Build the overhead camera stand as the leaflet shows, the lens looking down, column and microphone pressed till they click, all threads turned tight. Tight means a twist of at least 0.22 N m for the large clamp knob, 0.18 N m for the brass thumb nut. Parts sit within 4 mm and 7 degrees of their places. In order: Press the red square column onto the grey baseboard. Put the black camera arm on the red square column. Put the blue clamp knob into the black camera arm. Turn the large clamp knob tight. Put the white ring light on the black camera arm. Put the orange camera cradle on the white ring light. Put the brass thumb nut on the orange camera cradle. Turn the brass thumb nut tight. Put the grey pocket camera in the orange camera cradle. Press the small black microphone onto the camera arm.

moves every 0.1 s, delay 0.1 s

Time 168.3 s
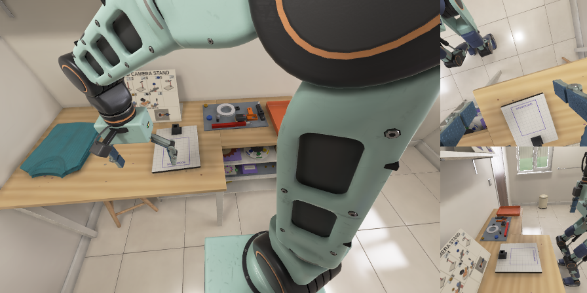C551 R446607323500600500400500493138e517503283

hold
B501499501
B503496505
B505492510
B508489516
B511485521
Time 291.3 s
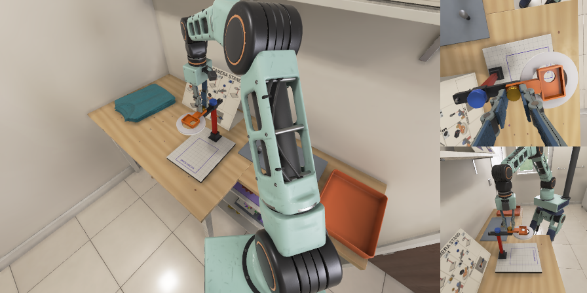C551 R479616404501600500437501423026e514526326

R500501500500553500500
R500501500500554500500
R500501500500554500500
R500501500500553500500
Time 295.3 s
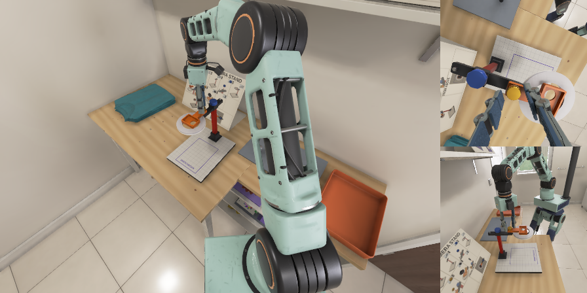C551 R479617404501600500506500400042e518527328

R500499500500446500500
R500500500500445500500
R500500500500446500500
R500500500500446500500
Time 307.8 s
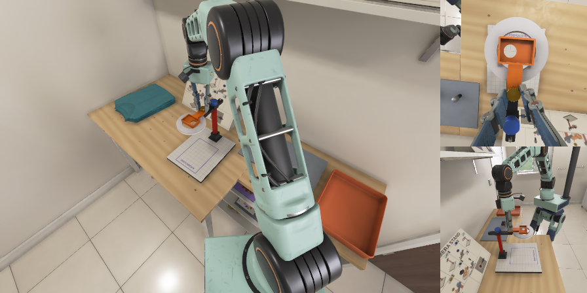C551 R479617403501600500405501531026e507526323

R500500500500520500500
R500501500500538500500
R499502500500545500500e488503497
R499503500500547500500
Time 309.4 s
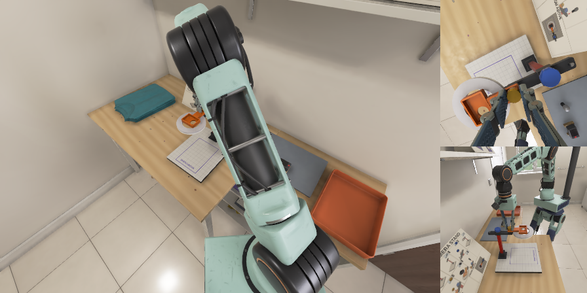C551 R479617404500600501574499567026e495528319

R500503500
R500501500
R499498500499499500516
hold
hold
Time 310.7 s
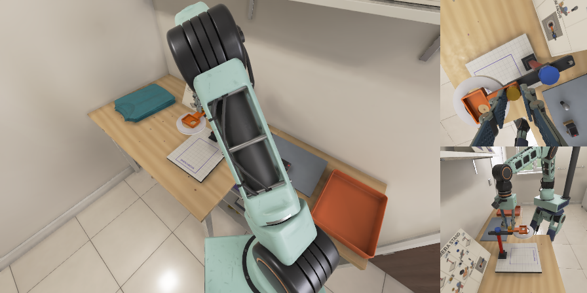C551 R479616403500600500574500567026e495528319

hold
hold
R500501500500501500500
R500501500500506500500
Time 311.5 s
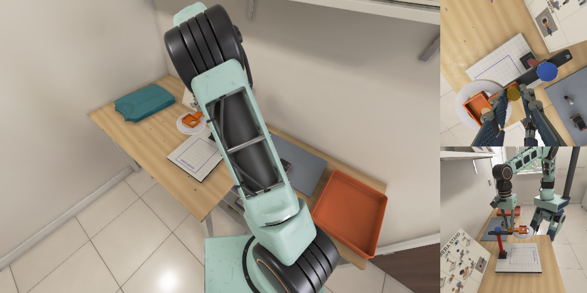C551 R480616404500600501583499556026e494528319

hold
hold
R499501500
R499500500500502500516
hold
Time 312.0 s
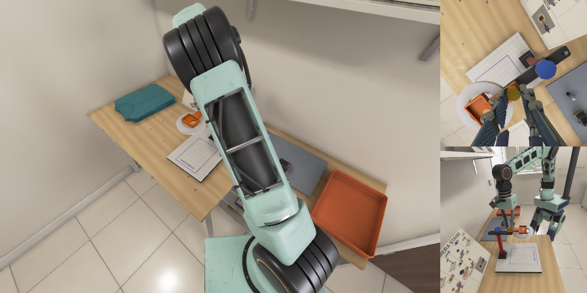C551 R479616404501600500585499552026e494529319

hold
hold
hold
hold
R501491500
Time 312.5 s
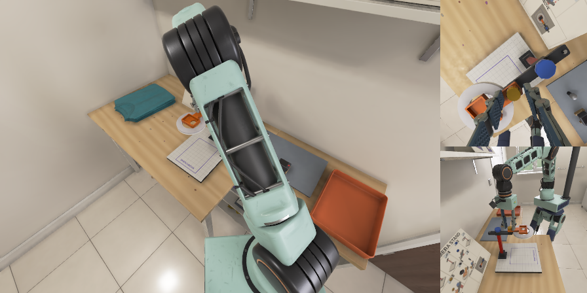C551 R479616404501600500586499551042e494528319

R501484501500499500500
R504485504500496500500
R507492509500493500510
R512498517500487500500
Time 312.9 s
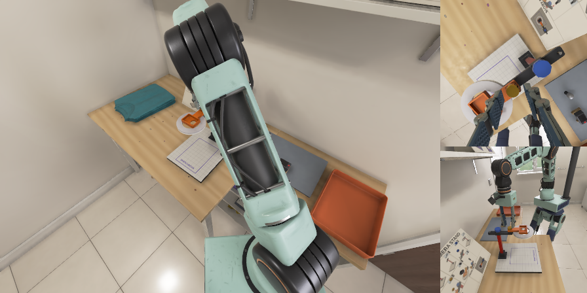C551 R480611404501600501585499553042e495528319

R517502523501483500500
R519505525501482499500
R518507523501483499500
R512508517501487500500
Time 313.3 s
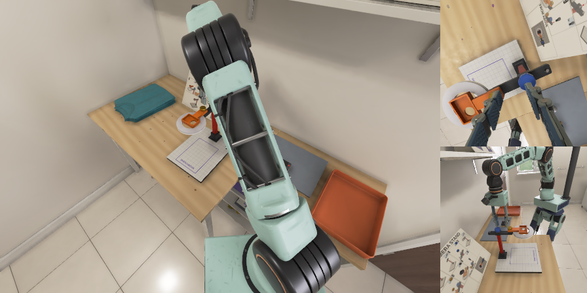C551 R487611413501600501571498571052e499533326

R508507510501492500500
R503504504
hold
hold
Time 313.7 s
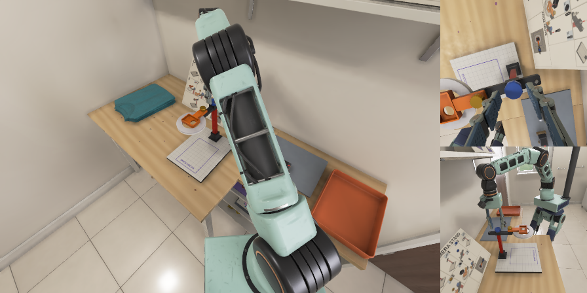C551 R491614418501600502561498580052e501536330

R500500500
R500501500500499500500
R500508500
R500514500
R500511501
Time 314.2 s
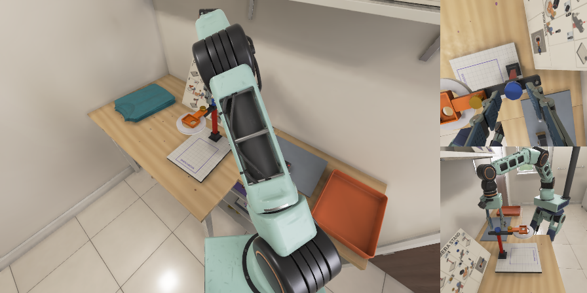C551 R491616418501600502560497580052e501536331

R500504500
hold
R500500500500500500460
R500500500500500500460
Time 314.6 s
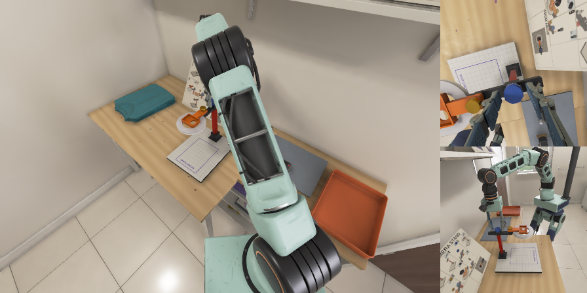C551 R491618418501600502560498580052e501537331

R500500500500500500460
R500500500500500500460
R500500500500500500465
hold
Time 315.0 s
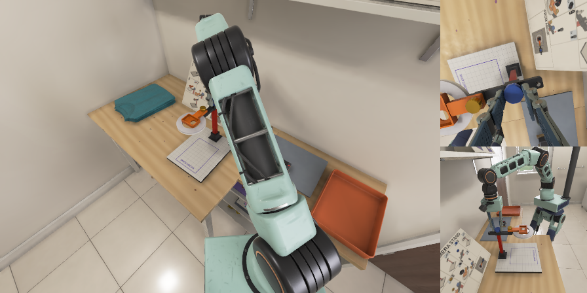C551 R491618418501600502560498580035e501537331

hold
hold
R501500503
R502501505
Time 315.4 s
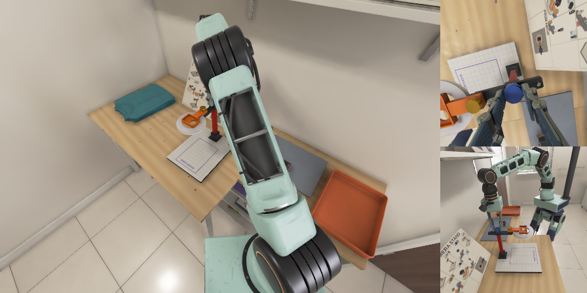C551 R491618418501600502560498580034e501537331

R503504505
R502508503
R500512501
R500515501
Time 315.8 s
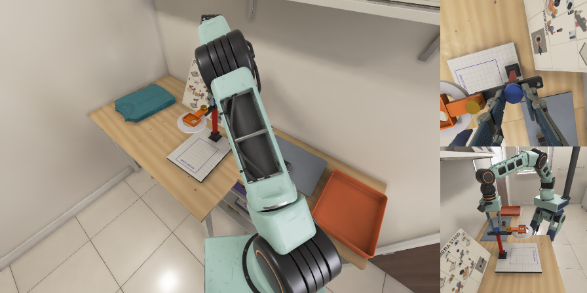C551 R491619420501600502560498580034e502539333

R501515501
R502515501
R501515501
R500515501
R499515501
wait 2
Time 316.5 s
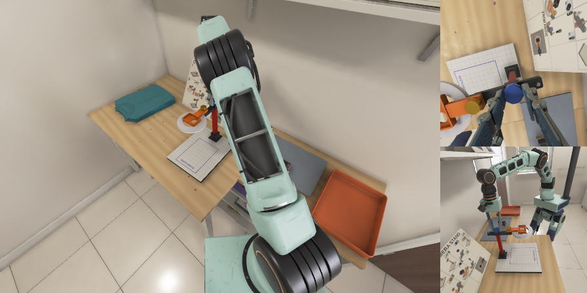C551 R491619421501600503560497580034e501539333

R500511501
R500507501
R500502500
R500499500
R500498500
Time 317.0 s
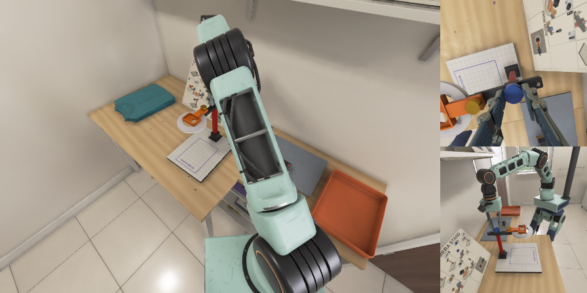C551 R491619420501600502560498580034e501538332

hold
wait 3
R500497500500499500500
R500496500
hold
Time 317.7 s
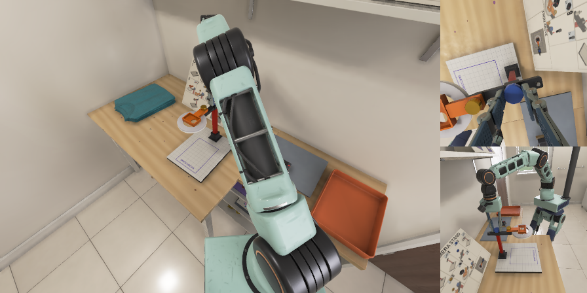C551 R491618420501600502560497580034e501538332

hold
hold
R500501500500501500500
R501503499500502500500
R501506499
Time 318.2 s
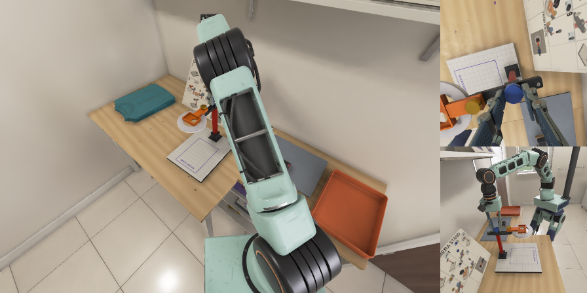C551 R491618420501600502560497580034e501538332

R500510500
R500514500
R500518501
R501518500
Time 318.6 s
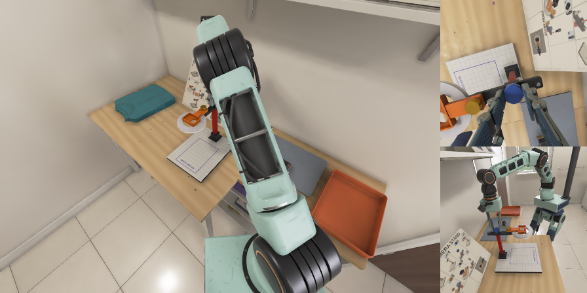C551 R491619420501600503561497579034e501538332

hold
hold
R499517501
hold
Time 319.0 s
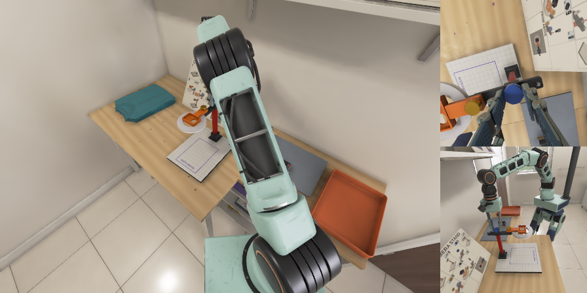C551 R491619421500600503561497579034e501538333

hold
R500512500
R500507500
R500502500
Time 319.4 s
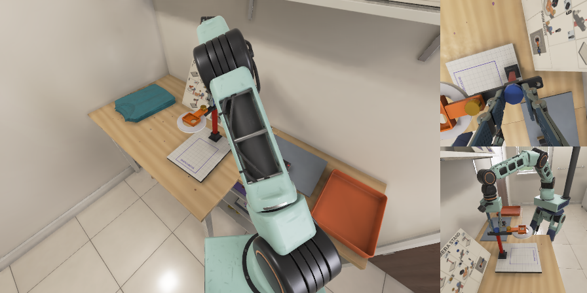C551 R491619420501600503561497579034e501538333

R500498500
R500497500
hold
hold
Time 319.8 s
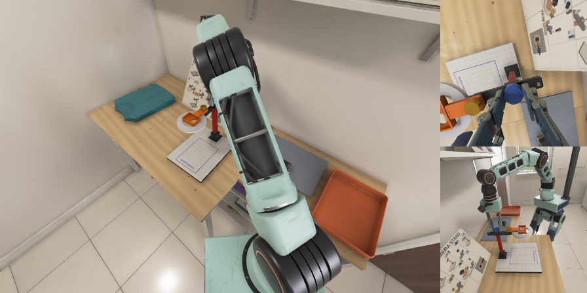C551 R491619420501600502561497579034e501538331

hold
R500498500
R500499500500500500516
hold
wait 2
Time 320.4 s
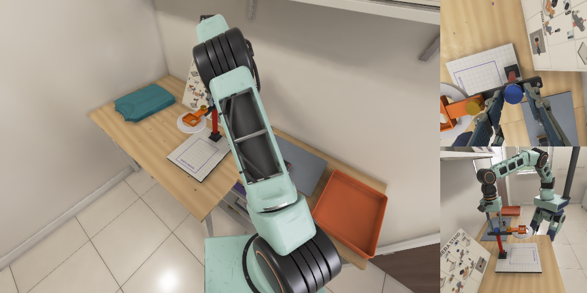C551 R491619420501600503562497579048e501538332

hold
hold
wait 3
R500502500
R500503500
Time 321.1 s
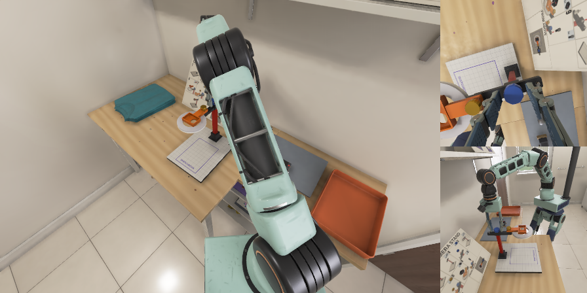C551 R491619420501600502561497579051e501538332

hold
hold
R500490500500499500500
R501482499
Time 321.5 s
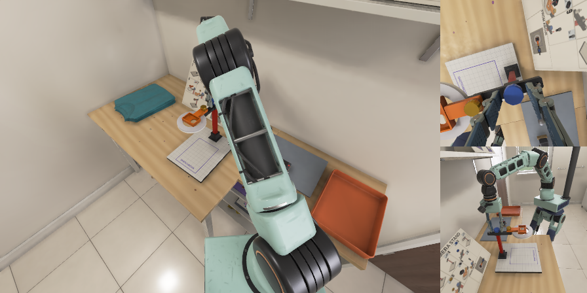C551 R491620420501600502561497579051e501538332

R508485495500496500500
R515495491500492500524
R524504487499488500500
R532510481499484500500
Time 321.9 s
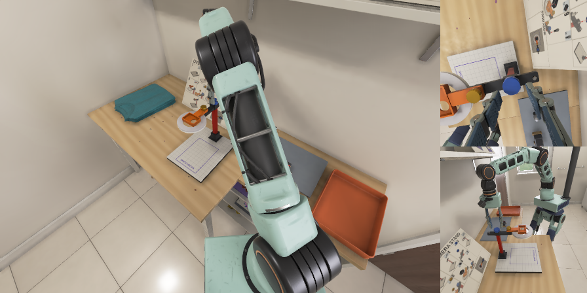C551 R494615418501600503556497583051e503534329

R540516477500481500500
R544520474500478500500
R547522472499477500500
R547523473499476500500
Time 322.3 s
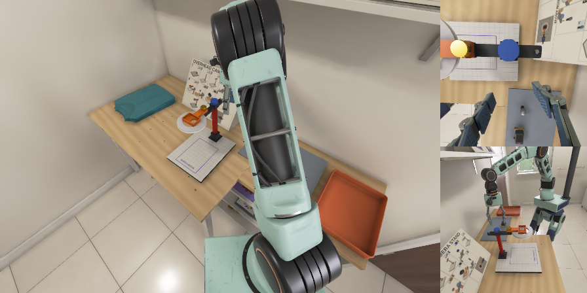C551 R511621409500600502531498595074e510525323

R546524473500476500500
R545524473500477499500
R546525473499477499500
R545525474499476499500
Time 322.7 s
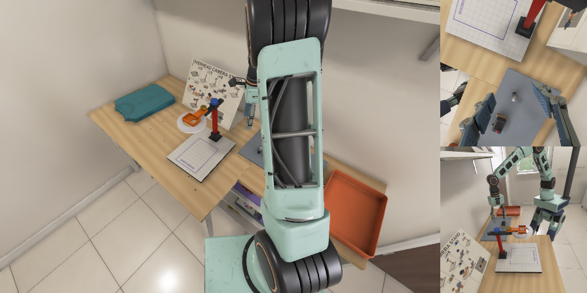C551 R531632397500600502495498600074e521519319

R546525474499476499500
R546525473499476500500
R545526474500477500500
R545527474500477499500
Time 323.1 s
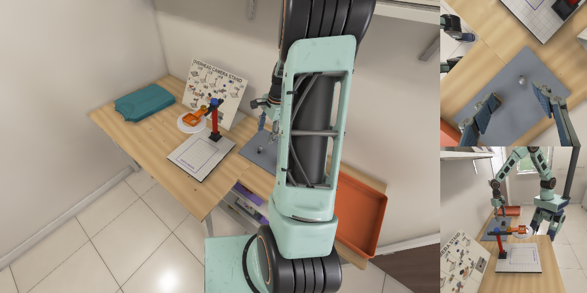C551 R551643385499600501459499591074e532518319

R543526474500477499500
R541526476499478499500
R533524481499482499500
R523522487500486500500
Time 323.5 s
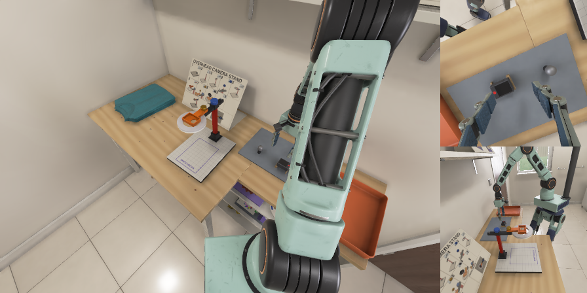C551 R570654374500600500431500572074e545520320

R512520493500491500500
R504518497500496499500
R500511499
R500503500
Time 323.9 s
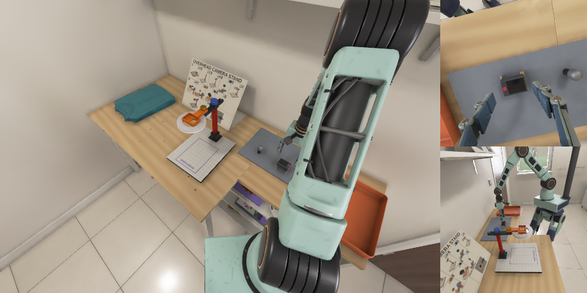C551 R577664371500600500421500561074e551524323

hold
hold
R500511501500501500500
R500522501500502500500
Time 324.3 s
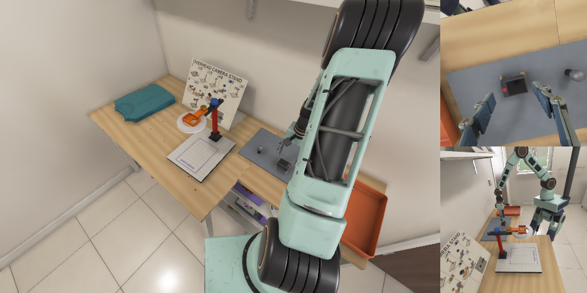C551 R577664371500600500421500561074e551525323

R500525501
R500519501
R500511500501500500500
hold
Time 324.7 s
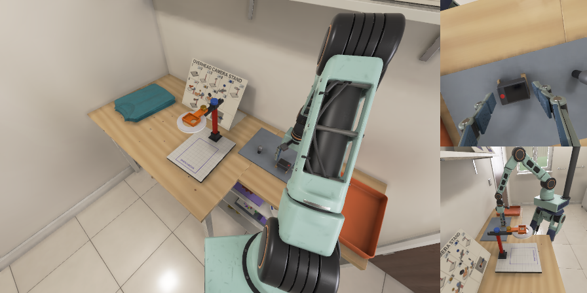C551 R577674371500600500422500563075e553530329

hold
R500499500500500500460
R500500500500500500460
R500500501500500500460
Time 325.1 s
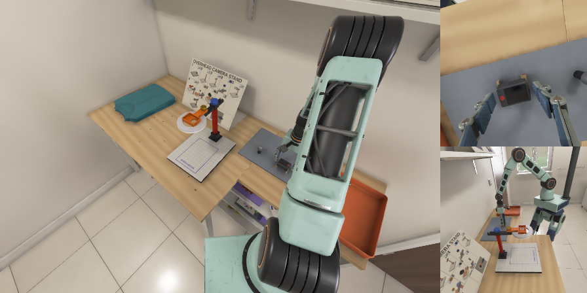C551 R577674371500600500422500563073e554531329

R500500500500500500460
R500500500500500500490
R500500500500500500490
R500500500500500500490
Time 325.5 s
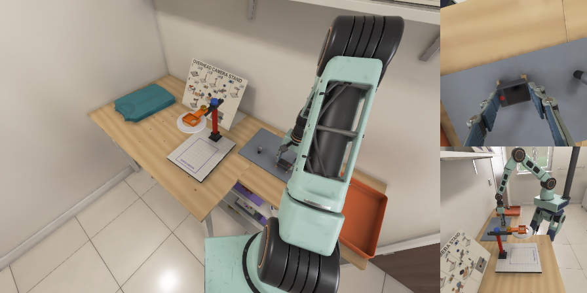C551 R577674371500600500422500563057e554531329

hold
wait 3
R499489500
R497478501
R487474503
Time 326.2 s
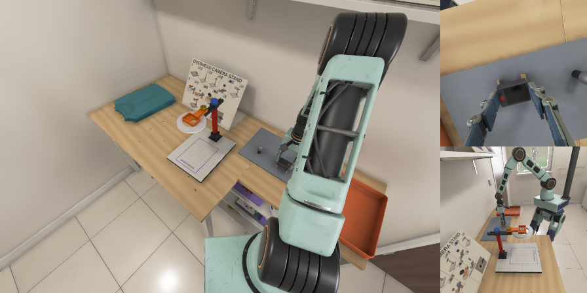C551 R577671371500600501422500563057e553530328

R475476504
R465474506
R459471507
R456468507
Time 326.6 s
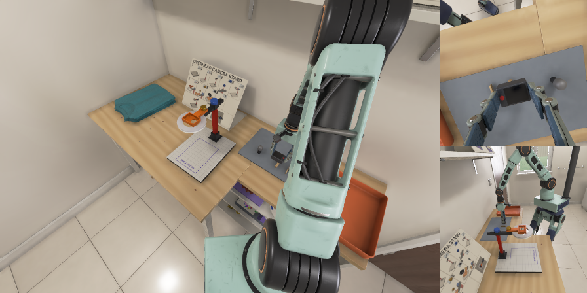C551 R565660373501600501422500563057e545522323

R456468508499499501500
R456467508
R457467508
R457466507
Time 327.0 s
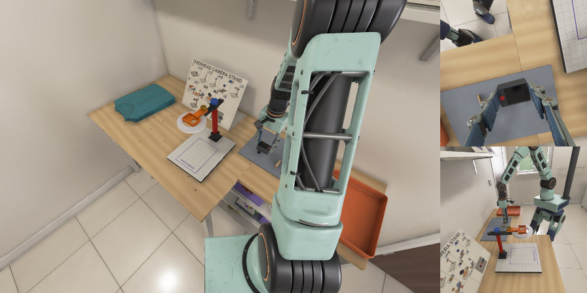C551 R546646376500600500422500562057e534515315

R458467507500499500500
R457467508
R456466508
R457467508
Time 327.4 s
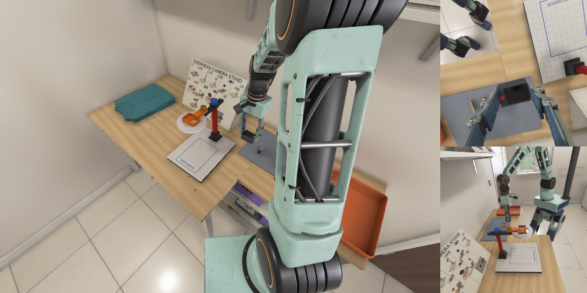C551 R527631379501600500421500562057e526511308

R457468508
R456469508
R455470508500499501500
R454472508
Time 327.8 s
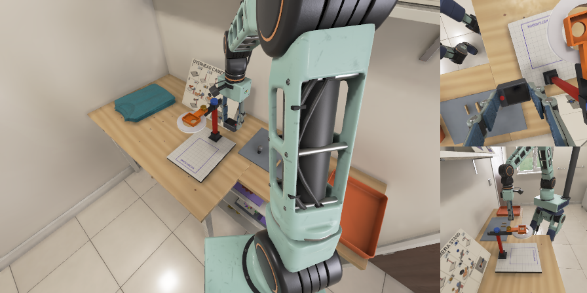C551 R507617383501600500421500562057e521509304

R453474509
R451477509
R450481509500499500500
R452488509
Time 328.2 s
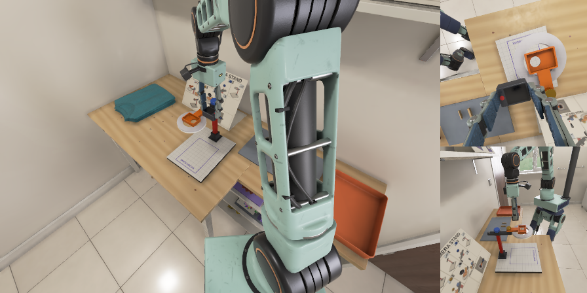C551 R486606386501600500421500561057e515511305

R456495508
R467504506
R478512504
R489517502
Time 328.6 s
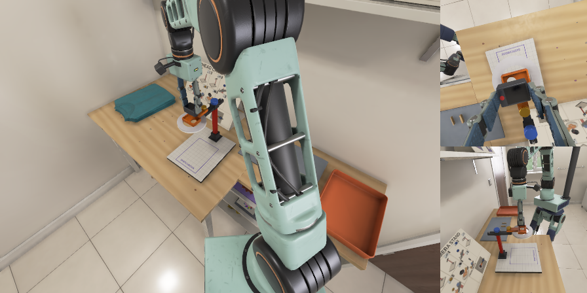C551 R470605389501600500420501561057e507517311

R497518501
R500512500
hold
hold
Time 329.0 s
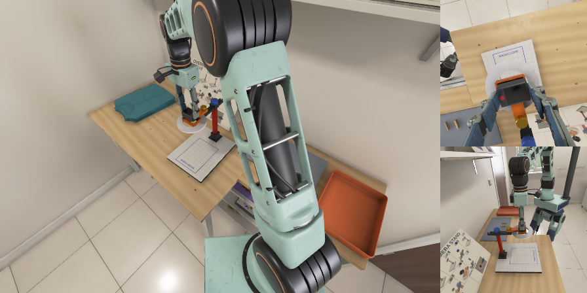C551 R468611389500600500420500560057e505519313

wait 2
R502502499
R502503499500501499500
R502502499
hold
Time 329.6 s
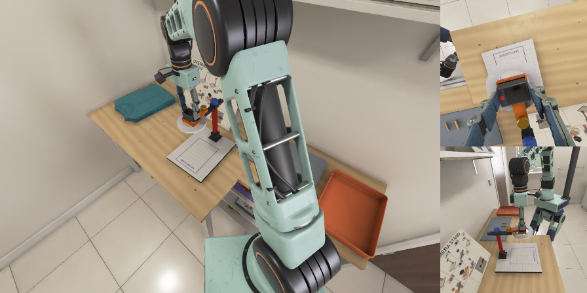C551 R468612389501600501421500561057e505518313

R500500500
hold
hold
R499503500
R499505500
